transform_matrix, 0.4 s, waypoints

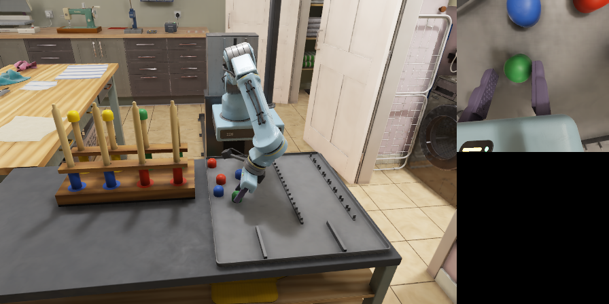R 675 -82 894, -10 -43 -90, -97 22 0, 47. Base. Camera 1456 -220 1478, -86 11 -49, 12 99 1
matrix: -0.201 -0.975 -0.098 0.675 -0.874 0.224 -0.430 -0.082 0.441 -0.001 -0.897 0.894; gripper: 0.047
base: 0.000 0.000 0.000

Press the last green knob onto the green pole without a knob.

matrix: -0.201 -0.975 -0.096 0.678 -0.875 0.223 -0.431 -0.082 0.441 -0.003 -0.897 0.884
